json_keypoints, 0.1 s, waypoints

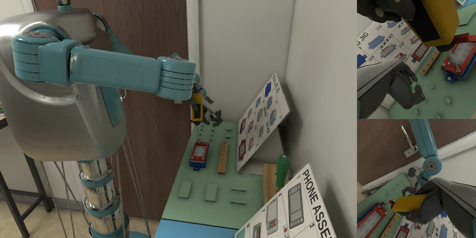R 411 125 209, 35 -9 -93, 24 97 0, 37, tips 14 18 124, 21 68 125, 4 72 125. L 482 198 70, 0 -1 -100, -84 54 -1, 5, tips 17 -32 107, 18 -61 107, 7 -44 74. Base. Camera 328 -820 624, 1 89 -45, 100 -4 -6
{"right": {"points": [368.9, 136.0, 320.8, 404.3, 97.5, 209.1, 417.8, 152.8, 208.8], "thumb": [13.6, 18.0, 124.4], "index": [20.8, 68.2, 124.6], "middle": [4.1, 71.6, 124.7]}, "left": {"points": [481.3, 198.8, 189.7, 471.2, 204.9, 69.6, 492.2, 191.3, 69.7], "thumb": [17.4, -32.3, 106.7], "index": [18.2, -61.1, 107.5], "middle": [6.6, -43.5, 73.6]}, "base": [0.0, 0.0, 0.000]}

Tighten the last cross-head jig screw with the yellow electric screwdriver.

{"right": {"points": [369.4, 132.0, 329.1, 408.4, 103.9, 217.3, 414.8, 144.4, 216.8], "thumb": [30.2, 52.6, 113.5], "index": [19.5, 52.0, 119.5], "middle": [4.5, 60.8, 122.1]}, "left": {"points": [480.5, 198.0, 189.8, 470.1, 204.3, 69.8, 491.7, 190.4, 69.9], "thumb": [17.4, -32.4, 106.7], "index": [18.2, -61.0, 107.4], "middle": [6.6, -43.5, 73.2]}, "base": [0.0, 0.1, 0.000]}
